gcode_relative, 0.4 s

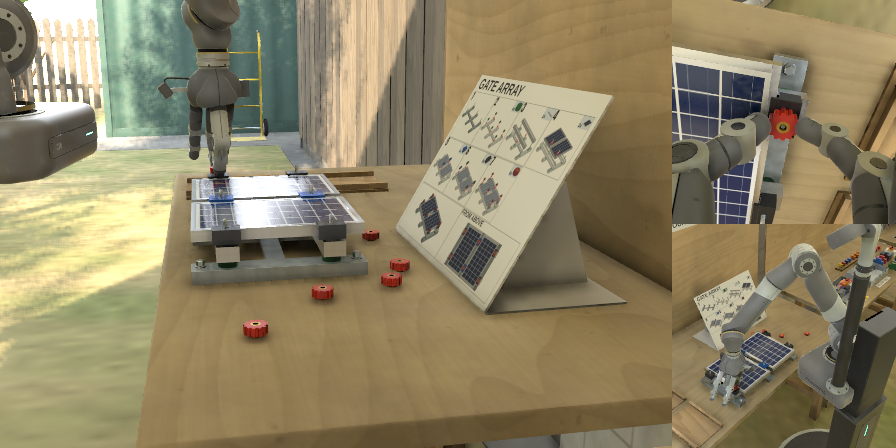R 308 387 100, 0 0 -100, -31 95 0, 20, tips 0 -24 175, 30 110 169, 0 20 177, -30 113 167. Base. Camera 555 -1069 348, -2 97 -25, 100 1 -1

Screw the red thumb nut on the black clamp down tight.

G91 G1 X0.3 Y-0.2 Z-0.6 A-0.1 B0.0 C-45.7 S4.7
M100 (thumb) 0.0 5.8 -3.1
M100 (index) 0.0 -1.6 0.6
M100 (middle) 0.0 -7.8 -5.3
M100 (ring) 0.0 -10.2 5.9
